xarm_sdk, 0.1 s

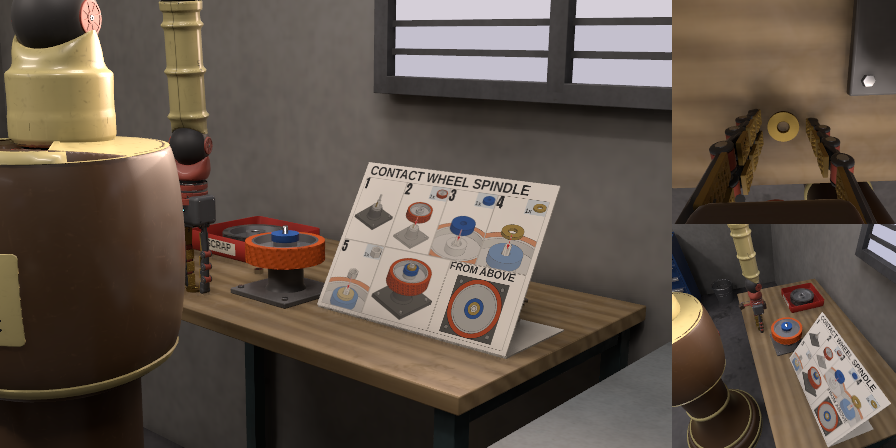R 447 21 21, -1 0 -100, -37 -93 0, 50. Base. Camera -1100 -894 512, 91 36 -21, 36 -93 0
arm.set_servo_cartesian([446.9, 20.8, 21.1, 179.7, 0.2, -21.5])
arm.set_gripper_position(322)
base.move(0.0, 0.0, 0.0)

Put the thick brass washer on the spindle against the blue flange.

arm.set_servo_cartesian([447.3, 21.1, 21.4, 179.8, 0.1, -21.5])
arm.set_gripper_position(188)
base.move(0.0, -0.3, 0.0)
